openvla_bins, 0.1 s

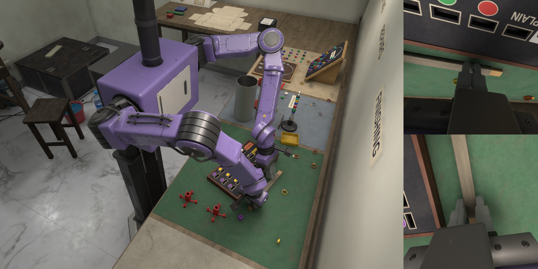R 201 262 1030, 18 55 82, 75 46 -47, 19. L 284 165 1105, 26 82 50, 66 -53 53, 5. Base. Camera 930, -1 -71 -70

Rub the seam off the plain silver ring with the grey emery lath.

128 128 128 128 128 128 0 123 134 122 128 128 128 0 128 128 128
